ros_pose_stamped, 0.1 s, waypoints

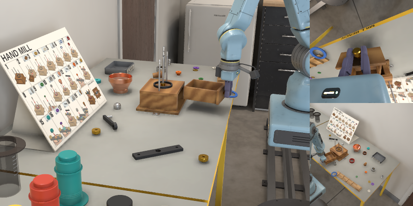R 331 136 829, 0 0 -100, 16 99 0, 19. Base. Camera 232 1560 1312, 23 -91 -35, -97 -25 2
pose: {position: {x: 0.3312, y: 0.1361, z: 0.8293}, orientation: {x: -0.081, y: -0.997, z: 0.002, w: 0.001}}
gripper: {position: 0.0188}
base: {forward: 0.0000, left: 0.0000, turn_left: 0.000}

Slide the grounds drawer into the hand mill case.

pose: {position: {x: 0.3304, y: 0.1353, z: 0.8208}, orientation: {x: -0.031, y: -1.000, z: 0.004, w: 0.003}}
gripper: {position: 0.0005}
